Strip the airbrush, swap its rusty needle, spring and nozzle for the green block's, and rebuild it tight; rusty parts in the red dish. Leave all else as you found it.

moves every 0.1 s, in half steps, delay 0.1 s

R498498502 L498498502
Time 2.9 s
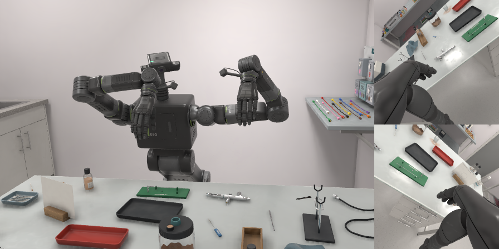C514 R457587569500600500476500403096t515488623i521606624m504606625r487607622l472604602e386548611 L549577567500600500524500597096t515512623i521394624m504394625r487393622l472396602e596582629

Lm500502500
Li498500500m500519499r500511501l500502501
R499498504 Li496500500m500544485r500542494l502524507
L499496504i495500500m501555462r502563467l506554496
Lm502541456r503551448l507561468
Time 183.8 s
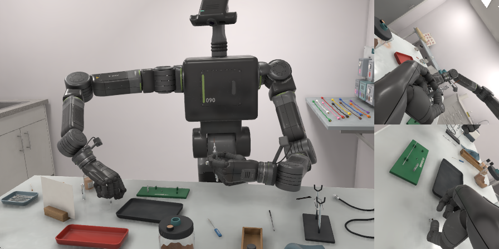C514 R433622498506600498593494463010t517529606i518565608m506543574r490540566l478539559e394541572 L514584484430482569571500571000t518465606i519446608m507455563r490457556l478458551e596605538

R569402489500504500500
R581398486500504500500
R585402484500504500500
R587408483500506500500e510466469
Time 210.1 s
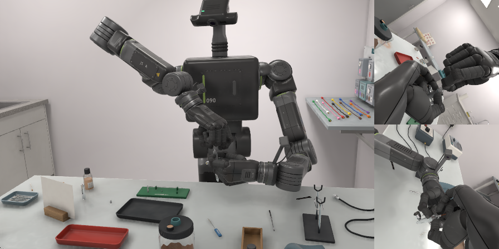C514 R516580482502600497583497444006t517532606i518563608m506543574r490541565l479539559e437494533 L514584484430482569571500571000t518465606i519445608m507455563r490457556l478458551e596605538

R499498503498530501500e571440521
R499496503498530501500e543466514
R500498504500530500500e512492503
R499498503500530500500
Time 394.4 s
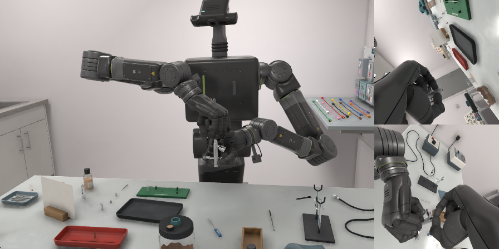C514 R517572481504600497594495465000t517538607i520551608m506543568r490541561l479540555e424521528 L515589480463524410593500462000t518465606i519445608m507455563r490457556l478458551e616605548

R503498503501426502500
R502500505502426499500e545532464
R502498505502426499500
R502498504500426500500
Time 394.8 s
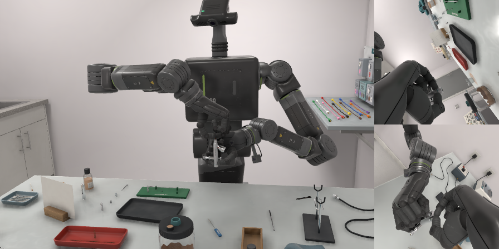C514 R517572482505600501598495518000t517538607i520551608m506543568r490541561l479540555e431529521 L515589480463525410593500462000t518465606i519445608m507455563r490457556l478458551e616605548

R502498504501428502500e570506465
R502498504501428502500
R502498504501426502500
R500500504500426500500
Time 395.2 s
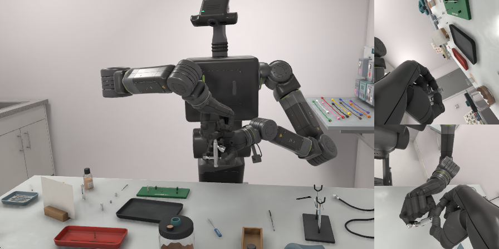C514 R517572482503600503577495564000t517538607i520551608m506543568r490541561l479540555e444532515 L515589480463524410593500462000t518465606i519445608m507455563r490457556l478458551e616605548

R500500504500428500500e576498479
R500498504501430502500
R500498504499438503500
R499498503499452503500e549482496
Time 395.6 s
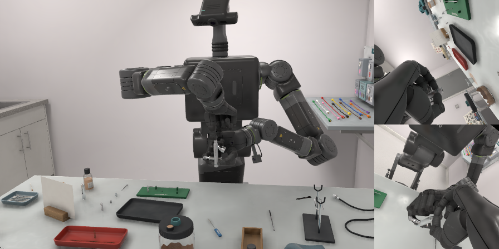C514 R517572483501600505534494594000t517538607i520551608m506543568r490541561l479540555e460532510 L515589480463524410593500462000t518465606i519445608m507455563r490457556l478458551e616605548

R497498503500474500500
hold
hold
hold
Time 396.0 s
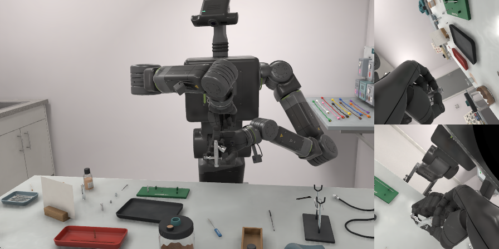C514 R517572483500600506513494599000t517538607i520551608m506543568r490541561l479540555e466530510 L515589480463524410593500462000t518465606i519445608m507455563r490457556l478458551e616605548

hold
Rt501502499i500498499
R501498502500506500500t501500500i500499500
R499498503500518500500t500499500i500501500
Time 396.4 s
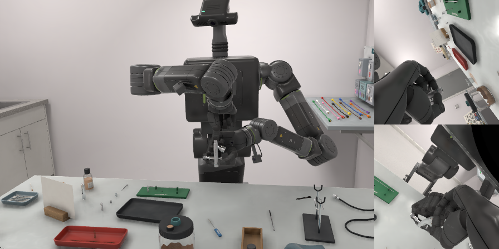C514 R517572483500600506513494599000t517538607i519551608m506543568r490541561l479540555e466530510 L515589480463524410593500462000t518465606i519445608m507455563r490457556l478458551e616605548

R499498503498534501500t500498500i500502500e468494506
R498498501497558499500t500497500i500503500
R498498501497578499500t500497500i500504500
R496498502499596498500t500494500i499509500m500500502r500500502l500500502e398498528
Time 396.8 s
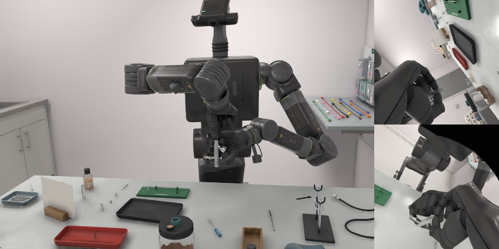C514 R517572483501600504536496593000t517536607i519553608m506543568r490541561l479540555e459529511 L515589480463524410593500462000t518465606i519445608m507455563r490457556l478458551e616605548

R498498501499606498500t500496500m500500504
R497496499498612496500t500498500m500500505r500500503l500500503e390482549
R498498501497612497500
R498496501497608497500m500500502r500500502l500500502
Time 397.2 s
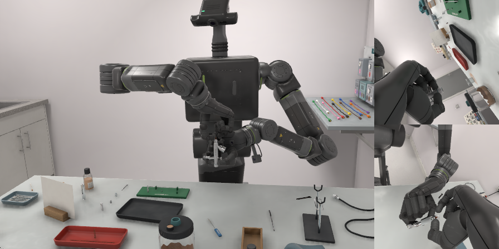C514 R517572482503600502589496546006t517532607i518562608m506543572r490541563l478540557e439528518 L515589480463524410593500462000t518465606i519445608m507455563r490457556l478458551e616605548

R501496502499600498500r500500502e444444551
R501496502498588496500m500500501e471426543
R501496502497576499500r500499501l501499501
R501496502499568498500e509416531
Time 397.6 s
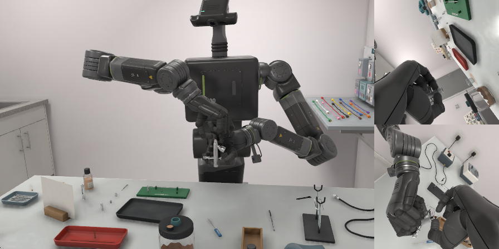C514 R517572482504600498597495476006t517532607i518562608m506543574r490541565l478540559e426517528 L515589480463524410593500462000t518465606i519445608m507455563r490457556l478458551e616605548

R501496502499566498500
R499498503499564498500
R500500504500562500500e533452510
R502498504500562500500e518492492
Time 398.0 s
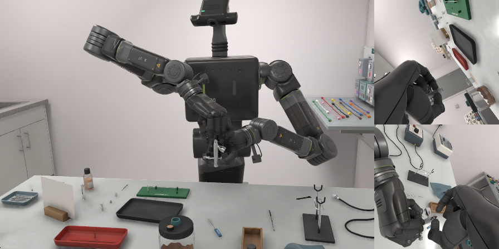C514 R516572482503600495572494431006t517532607i518562608m506543574r490540566l479539559e432497534 L515589480463524410593500462000t518465606i519445608m507455563r490457556l478458551e616605548

R501498502498572501500e515524474
R499496498497588499500e534520463
R498498501499602498500
R501496502499610498500
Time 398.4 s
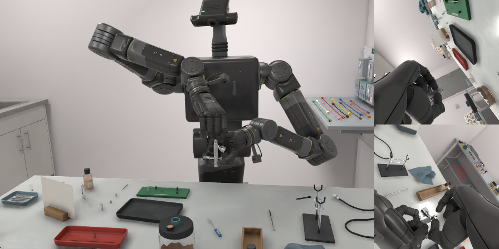C514 R516572482500600494534494406006t517532607i518562608m506543574r490540566l479539559e435501530 L515589480463524410593500462000t518465606i519445608m507455563r490457556l478458551e616605548

R502498504498602501500e607474470
R502498505498582501500
R500498504498556501500
R499498503500528500500
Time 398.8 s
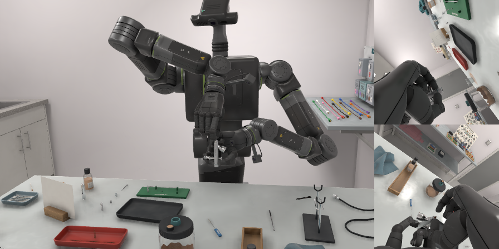C514 R516572482497600493466493406006t517532607i518562608m506543574r490540566l479539559e453496524 L515589480463524410593500462000t518465606i519445608m507455563r490457556l478458551e616605548

hold
hold
R499498503501500502500
hold
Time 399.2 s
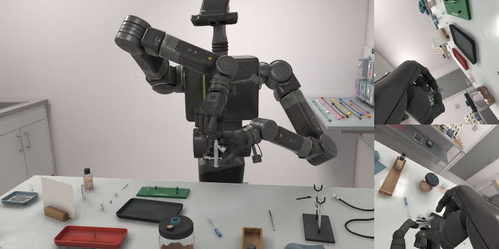C514 R516572482496600494455493411006t517532607i518562608m506543574r490540566l479539559e457496523 L515589480463524410593500462000t518465606i519445608m507455563r490457556l478458551e616605548

hold
R499498503t500502500i500497500
Rt500505500i500495500
Ri500495500
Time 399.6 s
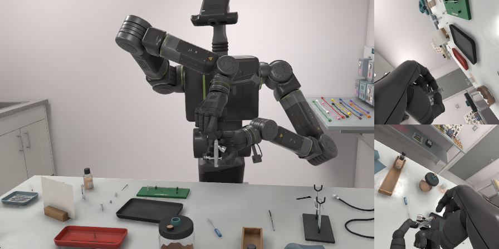C514 R516572482495600494455493411005t517532607i518562608m506543574r490540566l479539559e458496523 L515589480463524410593500462000t518465606i519445608m507455563r490457556l478458551e616605548

Ri500494500
R499498503499498498500i501494500
R499498503499496498500t500501500i501494499
R499498503500494500500t500502500
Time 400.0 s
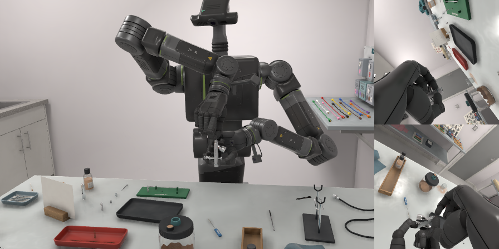C514 R516572482496600494455493411000t517537607i519555609m506543574r490540566l479539559e457496523 L515589480463524410593500462000t518465606i519445608m507455563r490457556l478458551e616605548

R499498503500490500500t500503500
R499498503500478500500t500504500
R501498502500466500500t500500499e467500510
R498498501501448502500t500501498i500496498m500500498r500501498l500500498
